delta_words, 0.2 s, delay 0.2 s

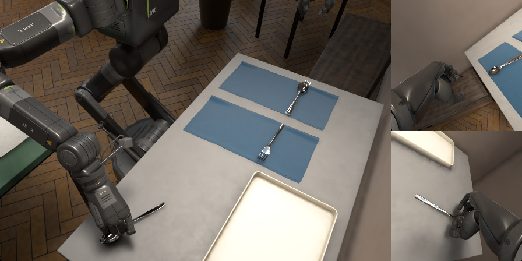R -174 731 328, 0 100 0, 60 0 -80, 19, tips 17 23 106, 17 71 108, 6 44 74, -10 40 66, -22 39 60. L 424 522 1021, 0 100 0, -85 0 53, 39, tips 15 -20 124, 21 -74 125, 4 -74 125, -12 -75 122, -27 -77 109. Base. Camera 767, 1 75 66, 100 -1 0

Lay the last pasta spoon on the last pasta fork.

R right 1 down 26 cw 1 close 9t501504500i501491499m500500500r500500500l500500500 L right 0 open 1t499500500i500501500m500500500l500500500 B500500500
